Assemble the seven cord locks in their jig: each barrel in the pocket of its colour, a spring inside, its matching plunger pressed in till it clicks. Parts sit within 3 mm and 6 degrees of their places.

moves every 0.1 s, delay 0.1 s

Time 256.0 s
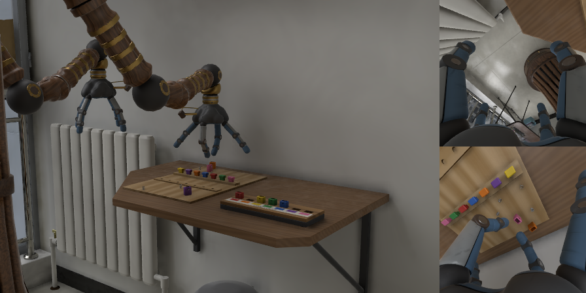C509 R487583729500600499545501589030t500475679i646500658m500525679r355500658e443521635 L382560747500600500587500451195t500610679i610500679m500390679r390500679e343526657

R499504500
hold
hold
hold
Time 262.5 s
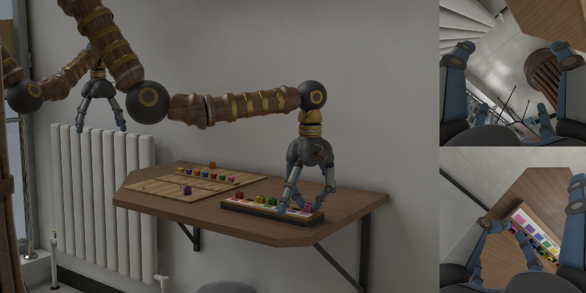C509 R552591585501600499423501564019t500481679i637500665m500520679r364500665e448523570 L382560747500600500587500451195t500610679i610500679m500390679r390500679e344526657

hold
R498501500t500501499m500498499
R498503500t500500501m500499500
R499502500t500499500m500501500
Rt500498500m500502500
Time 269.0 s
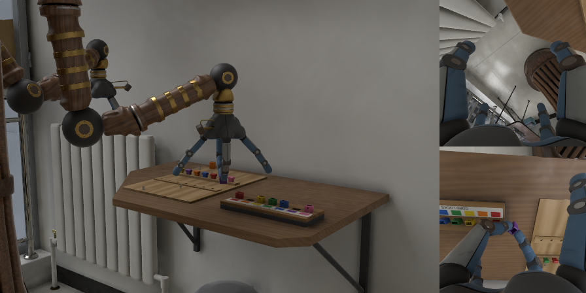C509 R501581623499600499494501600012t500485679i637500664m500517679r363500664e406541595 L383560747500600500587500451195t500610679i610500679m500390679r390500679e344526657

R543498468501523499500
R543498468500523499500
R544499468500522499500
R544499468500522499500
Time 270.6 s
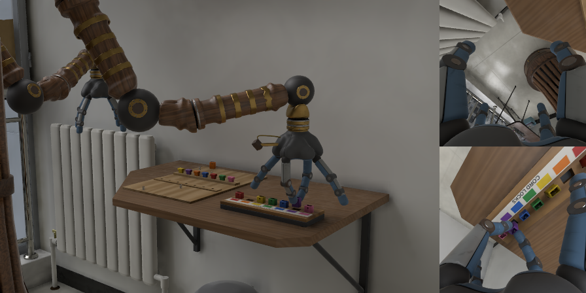C509 R545588591500600500564500577012t500485679i637500665m500517679r363500664e441529579 L382560747500600500587500451195t500610679i610500679m500390679r390500679e343526657

R498502499
R498502500
R499502500
R499503500
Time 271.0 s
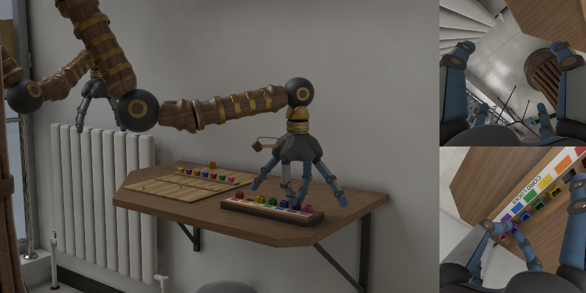C509 R545590591500600500564500577012t500485679i637500665m500517679r363500664e441529580 L382560747500600500587500451195t500610679i610500679m500390679r390500679e344526657

R499503499
R498502499
hold
hold
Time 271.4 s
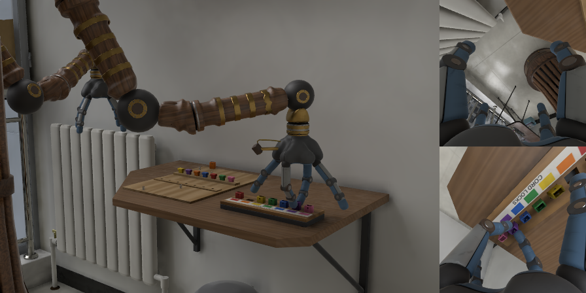C509 R545591591500600500564500577012t500485679i637500665m500517679r363500664e441529580 L382560747500600500587500451195t500610679i610500679m500390679r390500679e343526657

hold
R499502500t500501499m500499499
R499504500t500501500m500499500
Rt500499500m500501500
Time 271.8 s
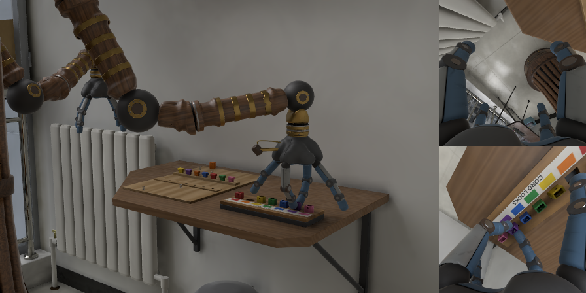C509 R545593591500600500564500577012t500485679i637500665m500517679r363500664e441529580 L382560747500600500587500451195t500610679i610500679m500390679r390500679e343526657

Rt500498500m500502500
R499499500t500497500m500503500
Rt500497500m500503500
Rt500495500i504500497r496500497
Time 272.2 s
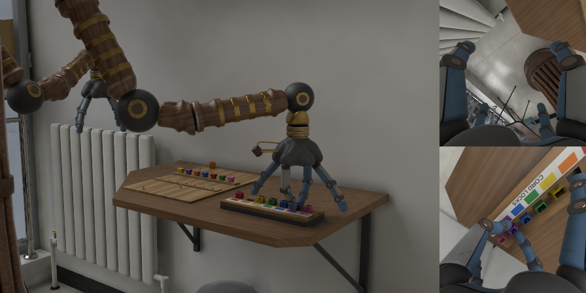C509 R545593591500600500564500577018t500482679i637500665m500520679r363500664e441529580 L382560747500600500587500451195t500610679i610500679m500390679r390500679e343526657

Ri506500495r494500495
R498494499i507500495r494500496
R498488500i505500496r495500497e504498496
R495480508r497500498
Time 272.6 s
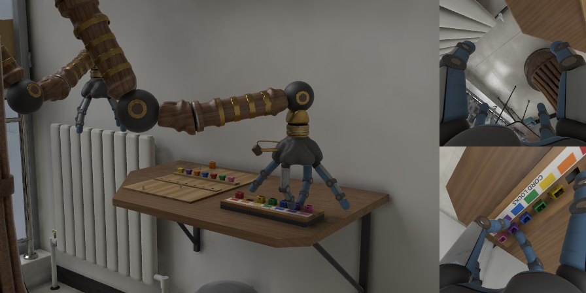C509 R545591591500600500564500577023t500478679i645500659m500521679r356500659e441529579 L382560747500600500587500451195t500610679i610500679m500390679r390500679e344526657

R491473519i501500499
R486476532r499500499
R482485542
R480494549500499501500i501500499
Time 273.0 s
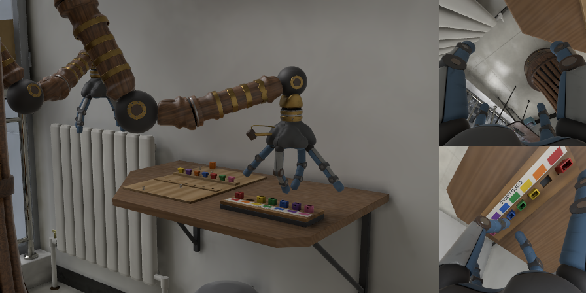C509 R540582604501600500564500577023t500478679i645500658m500521679r354500658e439530583 L382560747500600500587500451195t500610679i610500679m500390679r390500679e344526657

R480498550500498501500
R480499549500497500500
R479499549501497500500
R479499549501498500500
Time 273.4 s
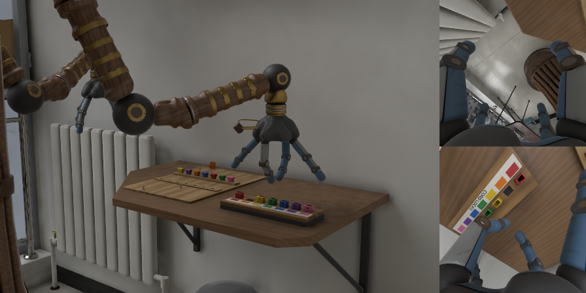C509 R532581626500600500561500579023t500478679i646500657m500521679r354500658e436532590 L383560747500600500587500451195t500610679i610500679m500390679r390500679e344526657

R479499549500497500500e502499511
R479499549500497500500
R480499549501497500500
R480499550501496501500
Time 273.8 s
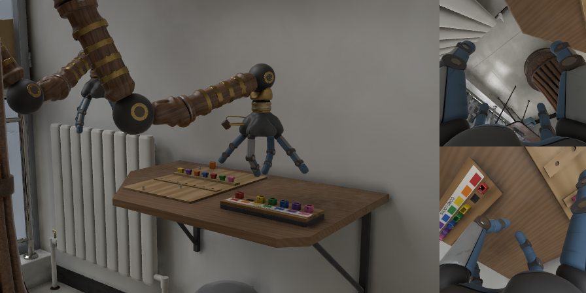C509 R525581645501600499558500581023t500478679i646500657m500521679r354500658e436532594 L382560747500600500587500451195t500610679i610500679m500390679r390500679e343526657

R480499549501496501500
R479499549501497500500
R479498549501497499500
R479498549501496500500
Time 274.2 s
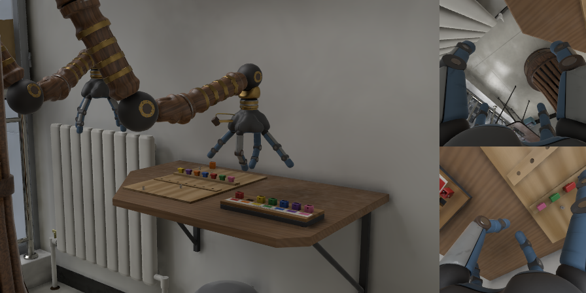C509 R516581670500600500554500584023t500478679i646500657m500521679r354500658e438531603 L382560747500600500587500451195t500610679i610500679m500390679r390500679e343526657

R480499549501496500500
R480499549501496500500
R480498549501496500500e514490522
R479498549501497500500e514488523
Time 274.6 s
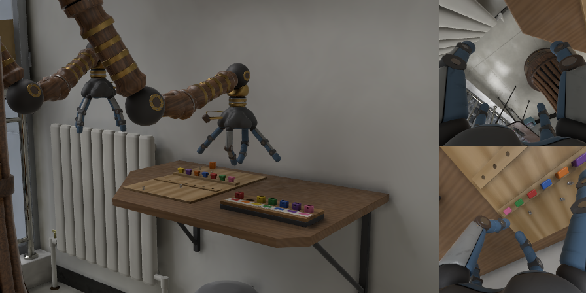C509 R508582692500600499549500587023t500478679i646500657m500521679r354500658e443528612 L382560747500600500587500451195t500610679i610500679m500390679r390500679e343526657

R479498549501497500500
R479498549501497500500
R479499549501497500500
R479499549501497500500
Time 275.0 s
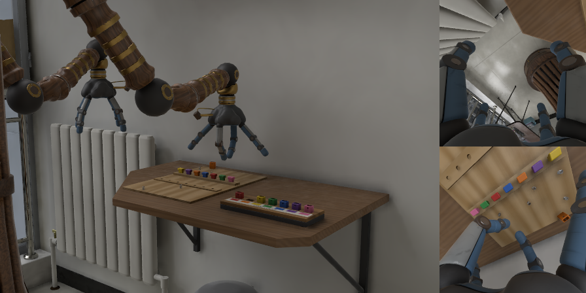C509 R500582714500600499545501589023t500478679i646500657m500521679r354500658e448522624 L382560747500600500587500451195t500610679i610500679m500390679r390500679e343526657

R479498548501497500500
R481498546501497499500
R482499544
R484502537501498500500
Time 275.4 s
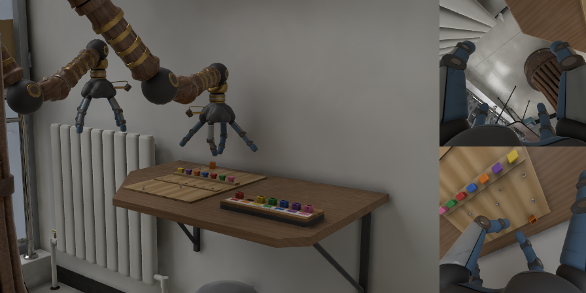C509 R493582733500600499542501591023t500478679i646500657m500521679r354500658e449516636 L382560747500600500587500451195t500610679i610500679m500390679r390500679e343526657

R487504528
R492506517
R497506508
R499505501
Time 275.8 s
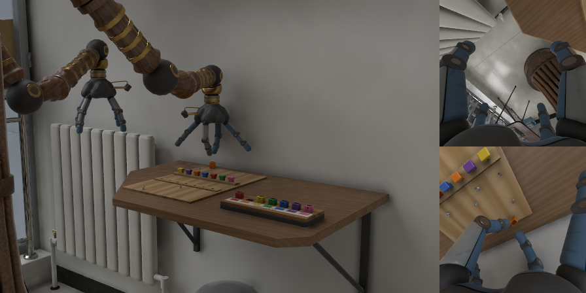C509 R489585744500600499540501591023t500478679i646500657m500521679r354500658e449510647 L382560747500600500587500451195t500610679i610500679m500390679r390500679e343526657

hold
hold
hold
R499504500
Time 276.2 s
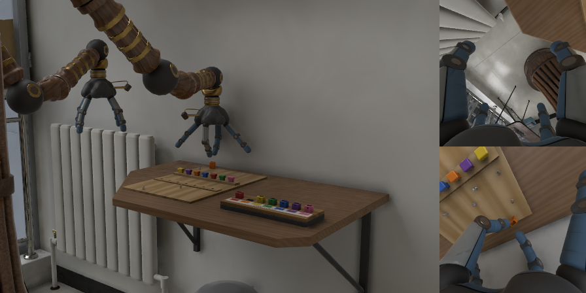C509 R489585744500600500540500591023t500478679i646500657m500521679r354500658e449510647 L382560747500600500587500451195t500610679i610500679m500390679r390500679e343526657

R499509500
R499512500
R499513500
R499512499
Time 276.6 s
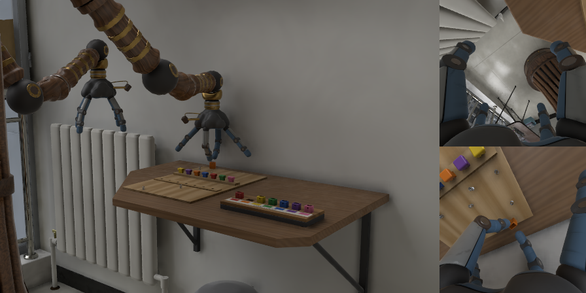C509 R489590744500600500540500592023t500478679i646500657m500521679r354500658e448510648 L382560747500600500587500451195t500610679i610500679m500390679r390500679e343526657

R499510499t500503500m500497500
R499506499t500505500m500495500
R499503499t500505500m500495500
Rt500505500m500495500
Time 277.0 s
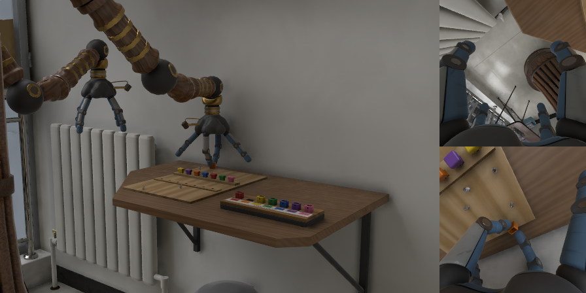C509 R489594744500600500540500592016t500482679i646500657m500518679r354500658e448510649 L382560747500600500587500451195t500610679i610500679m500390679r390500679e343526657

Rt500505500m500494500
Rt500501499m500498499
Rt500502498i496500503m500496497r503500503
Ri494500505r505500504
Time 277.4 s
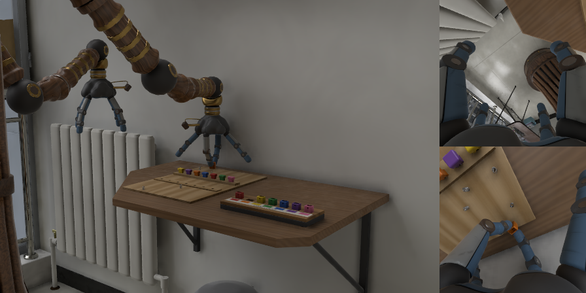C509 R489594744500600500540500592012t500484679i645500658m500516679r355500658e448510649 L382560747500600500587500451195t500610679i610500679m500390679r390500679e343526657

Ri494500505m500497498
R498497499t500502499i495500504
R498492498i496500503r504500503
R498485495
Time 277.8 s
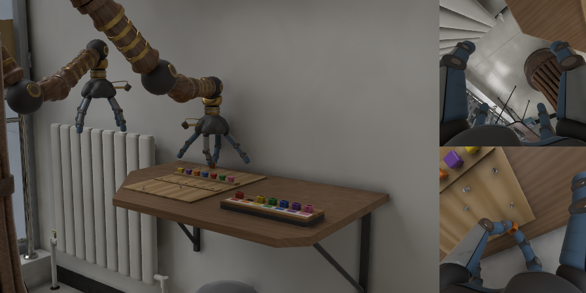C509 R489593744500600500540500592011t500484679i638500664m500516679r360500662e448511648 L382560747500600500587500451195t500610679i610500679m500390679r390500679e343526657

R501477486e507505486
R505472474
R509478461500501500500
R510489451500502500500
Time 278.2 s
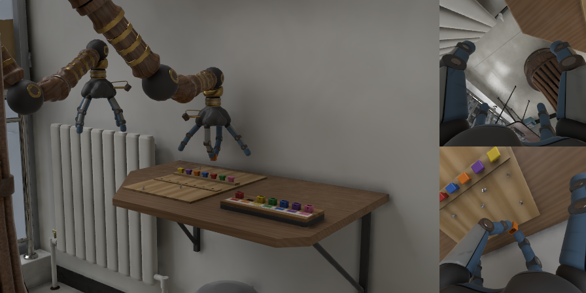C509 R491584736501600501541499591011t500484679i637500664m500516679r362500664e449514641 L383560747500600500587500451195t500610679i610500679m500390679r390500679e343526657

R511496446499502501500
R511499446499502501500
R511500446499503500500
R511500446499504500500
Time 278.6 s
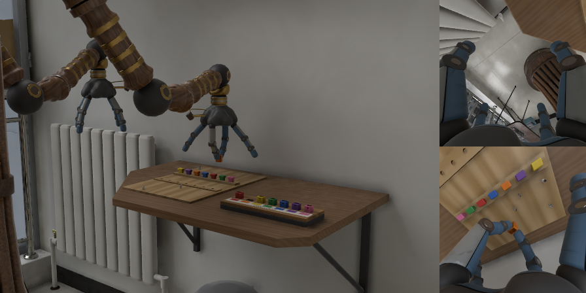C509 R495583713500600501544499590011t500484679i637500664m500516679r363500664e445524624 L382560747500600500587500451195t500610679i610500679m500390679r390500679e344526657

R512500445499504500500
R511500445498504500500
R511500445498504500500
R511500445499504500500e485509477
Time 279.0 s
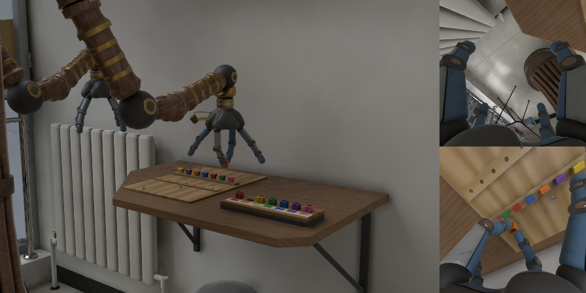C509 R500583690500600501549499587011t500484679i637500664m500516679r363500664e436531611 L382560747500600500587500451195t500610679i610500679m500390679r390500679e344526657

R512500445499504500500
R512499445499504500500
R511499446499504500500
R511500446499505500500
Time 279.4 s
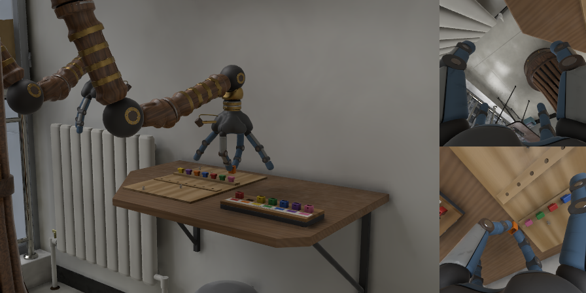C509 R505583666500600501554499584011t500484679i637500664m500516679r363500664e428536602 L382560747500600500587500451195t500610679i610500679m500390679r390500679e344526657

R511500445498504500500
R511499445499504500500
R511499446499504500500
R511500446499503500500
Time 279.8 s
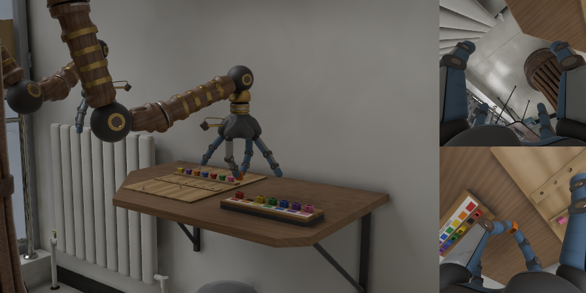C509 R510583643500600501559499580011t500484679i637500664m500516679r363500664e420538597 L382560747500600500587500451195t500610679i610500679m500390679r390500679e344526657

R511502448499503500500
R510503452499503499500
R508507461499502499500
R505510472499501500500
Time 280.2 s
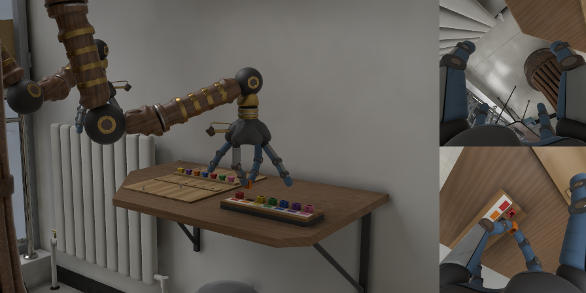C509 R515585619500600501563499578011t500484679i637500664m500516679r363500664e417539593 L382560747500600500587500451195t500610679i610500679m500390679r390500679e344526657

R502510485499501500500
R500508495
R499504499
R498501499
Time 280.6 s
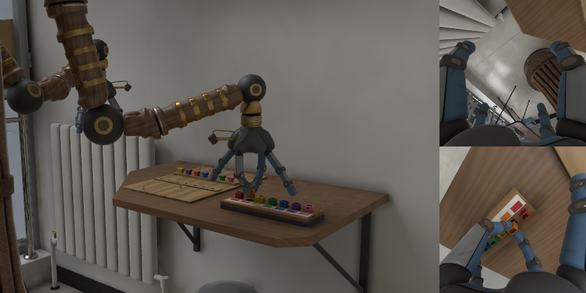C509 R516589616500600500564500577011t500484679i637500664m500516679r363500664e416539593 L382560747500600500587500451195t500610679i610500679m500390679r390500679e344526657

hold
hold
hold
R499500500
R499502500
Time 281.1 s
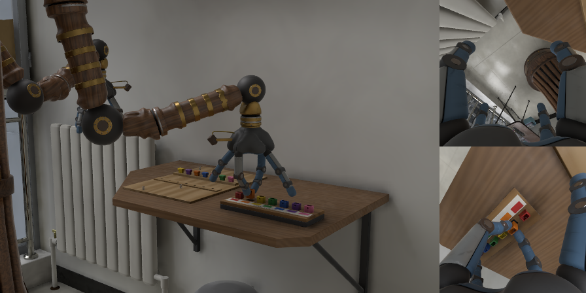C509 R516589615500600500564500577011t500484679i637500664m500516679r363500664e415539593 L382560747500600500587500451195t500610679i610500679m500390679r390500679e344526657

R499503500
R499503500
R499503500
R499503499
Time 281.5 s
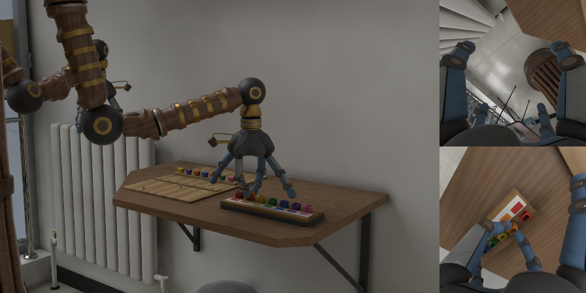C509 R516591615500600500564500577011t500484679i637500664m500516679r363500664e415539593 L382560747500600500587500451195t500610679i610500679m500390679r390500679e344526657

R499502499
hold
hold
hold
R499501500t500501499m500499499
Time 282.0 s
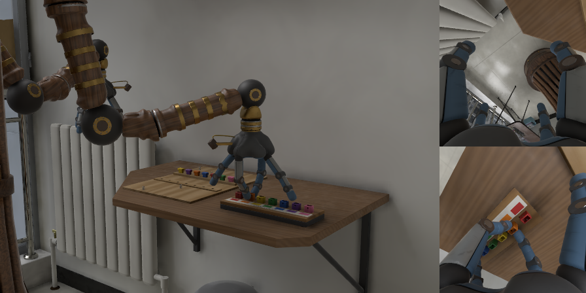C509 R516592615500600500564500577011t500484679i637500664m500516679r363500664e415539593 L382560747500600500587500451195t500610679i610500679m500390679r390500679e344526657

R499503500t500499500m500499500
Rm500501500
R498500499t500498500m500502500
Rt500498500m500503500
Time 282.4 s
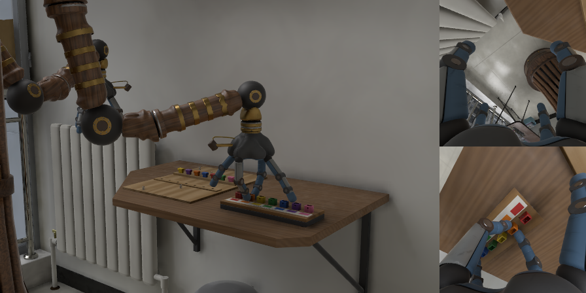C509 R516593615500600500564500577014t500483679i637500664m500517679r363500664e415539593 L382560747500600500587500451195t500610679i610500679m500390679r390500679e344526657

Rt500497500m500503500
R499499500t500497500i502500498m500504500r498500498
Ri505500496r495500496
R499495500t500498500i506500496r494500495
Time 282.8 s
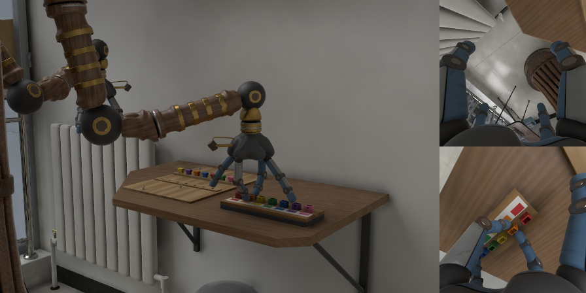C509 R516593615500600500564500577020t500480679i638500664m500520679r362500664e415539593 L382560747500600500587500451195t500610679i610500679m500390679r390500679e344526657

R498489500t500499500r496500497
R492482506i502500498r497500498
R482476516i501500499r497500498
R472478526t500501500i502500498m500499500
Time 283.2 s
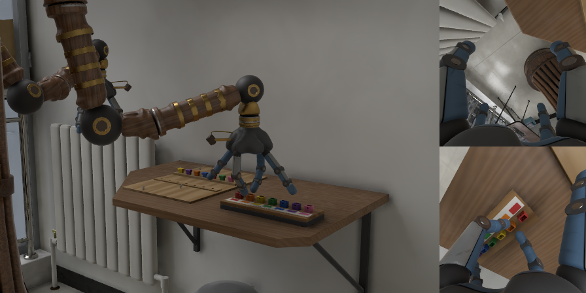C509 R514588617500600500564500577023t500479679i642500661m500521679r355500659e415540593 L383560747500600500587500451195t500610679i610500679m500390679r390500679e344526657

R464487533t500502499i502500498m500497498r501500501
R460495537t500502500i504500496m500498500r500500499
R458499538t500501499i503500497m500497499r501500500
R458499539i502500498r501500501
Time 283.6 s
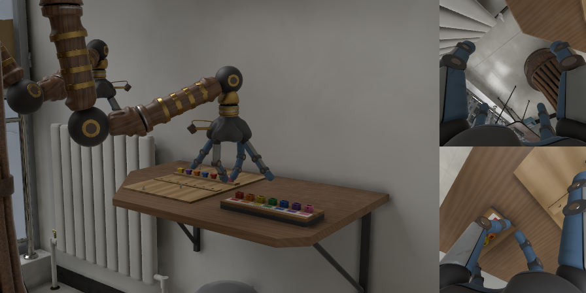C509 R496583635501600500564500577019t500481678i641500662m500519678r358500661e402542599 L382560747500600500587500451195t500610679i610500679m500390679r390500679e344526657

R458499538t500499500i505500495m500499500r496500497
R459500538t500501500i504500497m500499499r497500497
R459500537i503500498r499500499
R459500537i501500499r501500501e483500507
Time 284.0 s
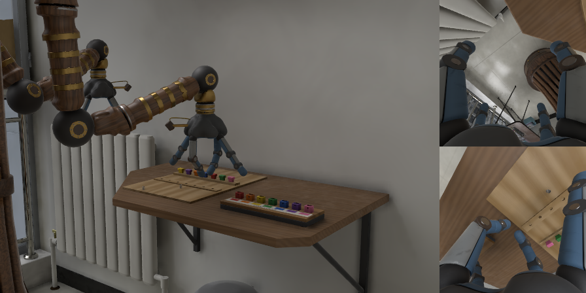C509 R481583650501600500564500577017t500481678i642500661m500518677r358500661e394542601 L382560747500600500587500451195t500610679i610500679m500390679r390500679e344526657

R461500536i499500501e485499507
R467501531r499500499
R472504525i501500499
R481507516
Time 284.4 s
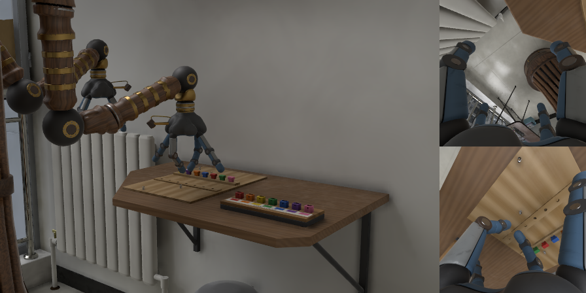C509 R465584666501600500564500577016t500482678i641500662m500517677r359500662e386542604 L382560747500600500587500451195t500610679i610500679m500390679r390500679e344526657

R491508507r501500501
R497506502i499500501r502500502
R499503500i498500502r502500501
Ri498500501r500500499
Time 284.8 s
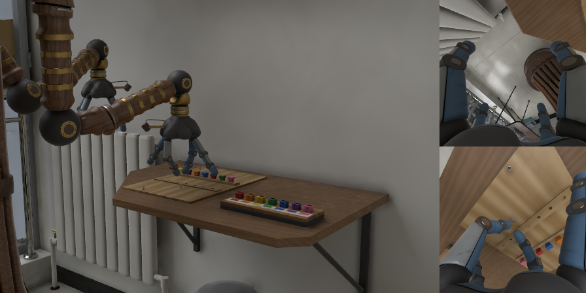C509 R463587668500600500564500577016t500482678i640500663m500517677r361500664e385542604 L382560747500600500587500451195t500610679i610500679m500390679r390500679e344526657

Ri500500499r499500499
Ri501500499r502500501
Ri498500501
Rr503500502
R498502500i497500502
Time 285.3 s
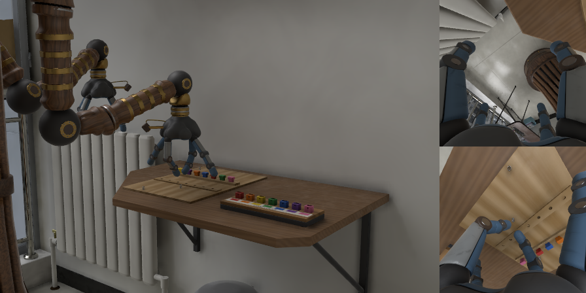C509 R463587668500600500564500577016t500482678i639500663m500517677r363500664e385542604 L382560747500600500587500451195t500610679i610500679m500390679r390500679e344526657

R498507500
R498512500
R498516499
R499516499
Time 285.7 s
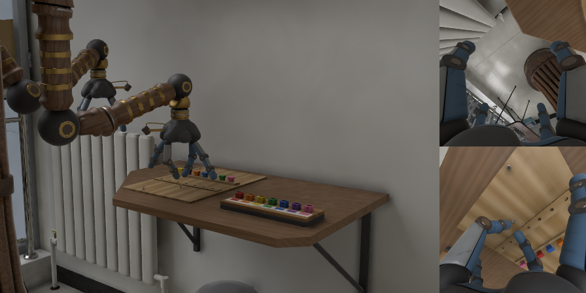C509 R463590668500600500564500577016t500482678i637500665m500517677r363500665e384542604 L382560747500600500587500451195t500610679i610500679m500390679r390500679e344526657

R499513500
R499508500
R499505499
R499503499t500503501i509500493m500499502r491500493
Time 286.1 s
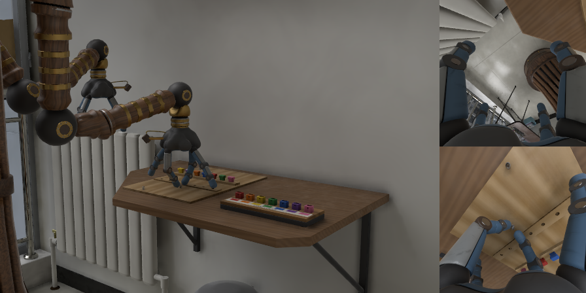C509 R463596668500600500564500577016t500482678i637500665m500517677r363500665e382542604 L382560747500600500587500451195t500610679i610500679m500390679r390500679e344526657

hold
Rt500503501m500498501
Rt500504500m500495500
R499500500t500505500m500495500
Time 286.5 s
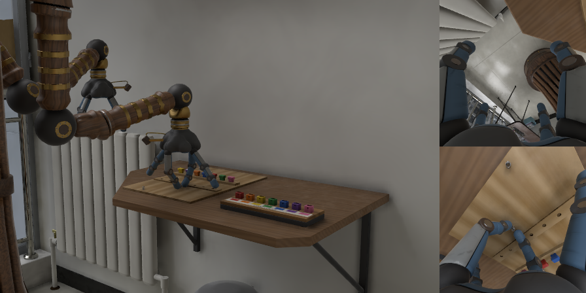C509 R463597668500600500564500577012t500484679i645500659m500516679r355500659e382541604 L382560747500600500587500451195t500610679i610500679m500390679r390500679e344526657

Rt500505500i501500499m500495500r499500499
Rt500505500m500495500
Rt500502499i499500501m500497498r501500501
Rt500501498i495500504m500497497r505500504
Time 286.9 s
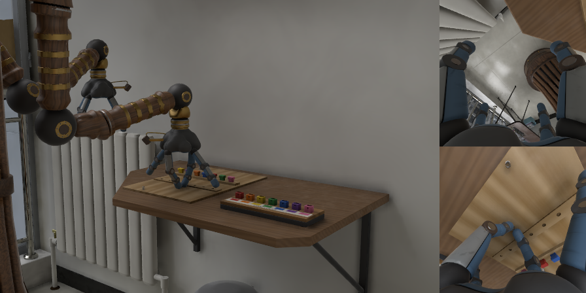C509 R463597668500600500564500577004t500489680i646500657m500513680r354500657e382541604 L382560747500600500587500451195t500610679i610500679m500390679r390500679e344526657

R498498499i494500505r506500505
R498491499i494500505r506500505
R502481497
R508470491i497500503m500498499r503500503
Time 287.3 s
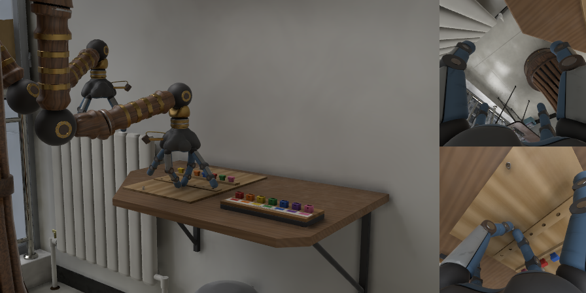C509 R463595668500600500564500577005t500488679i640500663m500512678r360500663e383542603 L382560747500600500587500451195t500610679i610500679m500390679r390500679e344526657

R516468482
R526476473
R533486467i501500499r499500499
R536493463i503500498r497500498
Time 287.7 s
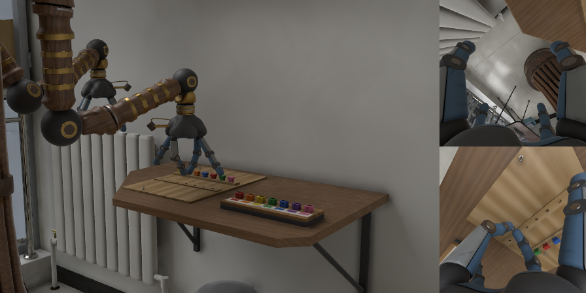C509 R472583659501600500563499577005t500488679i638500665m500513678r362500665e389542602 L382560747500600500587500451195t500610679i610500679m500390679r390500679e344526657

R536498462
R537499462
R536499463
R536499462
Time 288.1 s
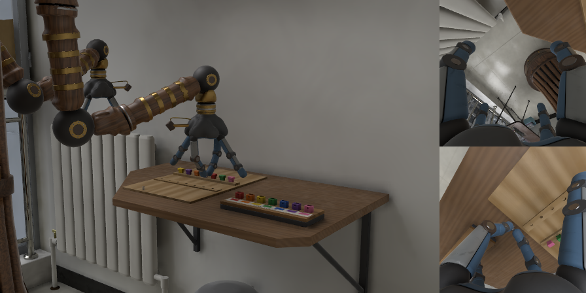C509 R488583642500600500563500577005t500488679i639500664m500513678r361500664e398542600 L382560747500600500587500451195t500610679i610500679m500390679r390500679e344526657

R535499464
R532500466
R528502470
R522504477e518497490
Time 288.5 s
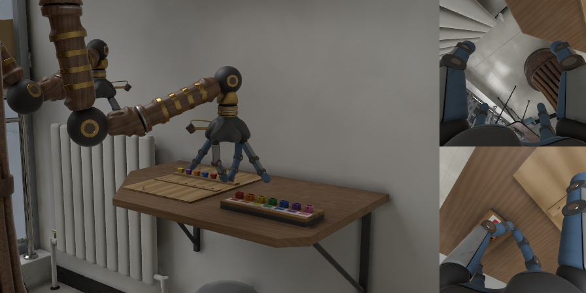C509 R503583627500600500563500577005t500488679i639500664m500513678r361500664e408541597 L383560747500600500587500451195t500610679i610500679m500390679r390500679e344526657

R514506485e512498492
R506507491
R500505498
R499502500
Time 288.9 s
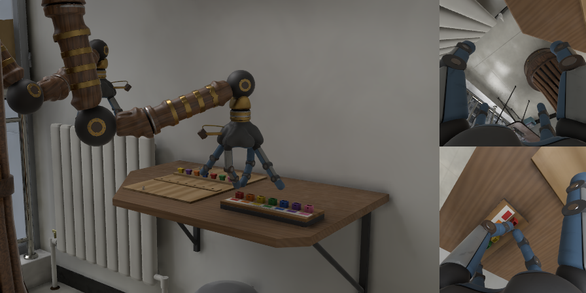C509 R508586621500600500564500577005t500488679i639500664m500513678r361500664e410540595 L382560747500600500587500451195t500610679i610500679m500390679r390500679e344526657

hold
hold
R498501500
R498503500
